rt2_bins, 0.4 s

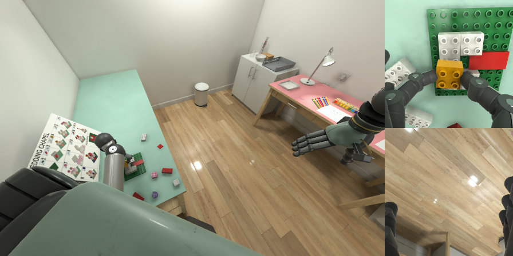R 491 -317 399, 0 0 -100, 0 100 0, 126, tips 0 -75 145, 23 74 147, 0 74 147, -23 74 147. L 315 538 70, 0 1 -100, 66 -75 -1, 25, tips 0 22 144, 23 -77 145, 0 -20 146, -23 -79 145. Base. Head 20 49. Camera 127 27 799, 62 22 -75, 34 -94 0

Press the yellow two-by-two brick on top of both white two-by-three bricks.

0 128 128 128 128 128 128 0 128 128 128 128 128 128 128 128 128 128 128 128 128 127 123 128 128 147 234 128 128 128 128 128 128 128 128 128 128 128 128 128 128 128 128 128
